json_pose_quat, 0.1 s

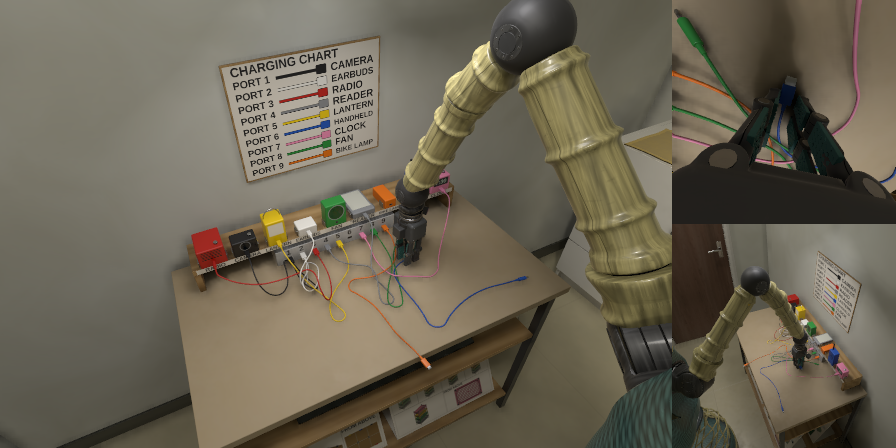R 470 -635 21, -1 0 -100, -67 74 1, 22. Base. Camera 477 211 852, 18 -74 -64, -98 -19 -5
{"arm": {"position": [0.470, -0.635, 0.021], "rotation": [0.007, 0.361, -0.933, -0.003], "gripper": 0.022}, "base": [0.000, 0.000, 0.000]}

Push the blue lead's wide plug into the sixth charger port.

{"arm": {"position": [0.473, -0.634, 0.019], "rotation": [0.025, 0.354, -0.935, 0.004]}, "base": [0.000, 0.000, -0.001]}
